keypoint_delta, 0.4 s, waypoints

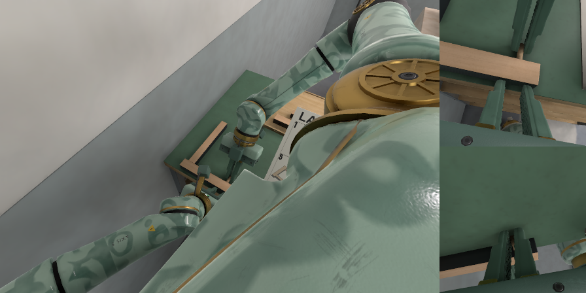R 35 588 311, -26 87 -43, 85 -1 -53, 6. L -5 585 250, 36 75 55, 84 -1 -54, 20. Base. Head -52 54. Camera 604, 0 81 58, 100 0 0

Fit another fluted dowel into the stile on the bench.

R493500487503500498493500504 L500500500500500500500500500 B500500500
